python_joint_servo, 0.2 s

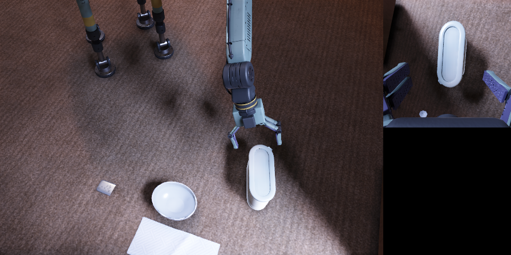R joints -56 106 120 91 -81 -44 -14, 856 202 229, 44 14 -89, -41 -85 -34, 120. Torso joints 111. Camera 1216 -161 1039, -51 21 -83, 40 92 -2
arm.servo_j([-0.979, 1.858, 2.102, 1.588, -1.411, -0.761, -0.243])
arm.gripper.move(0.120)
torso.move(0.111)

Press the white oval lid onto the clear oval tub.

finish()
